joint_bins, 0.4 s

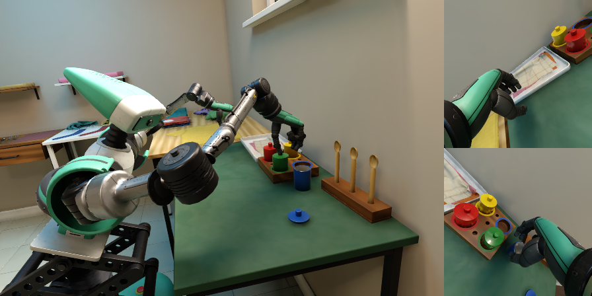R joints 135 33 -82 83 80 -80 39, 694 -92 906, 0 0 -100, 98 21 0, 39, tips 15 21 124, 24 75 125, 6 75 125, -10 40 66, -21 39 59. L joints 125 77 -68 120 76 -78 40, 586 284 902, 18 -1 -98, -98 5 -18, 41, tips 14 -19 124, 21 -75 125, 4 -75 126, -13 -75 122, -28 -77 109. Torso joints 33. Base. Camera 397 -838 1189, 12 94 -31, 98 -16 -11

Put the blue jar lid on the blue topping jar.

124 170 132 170 122 121 145 87 128 128 128 128 127 128 128 129 129 128 128 129 128 128 128 128 128 128 128 128 128 128 109 128 128 128 128 128 128 128 128 128 128 128 128 128 128 128 128 128 128 128
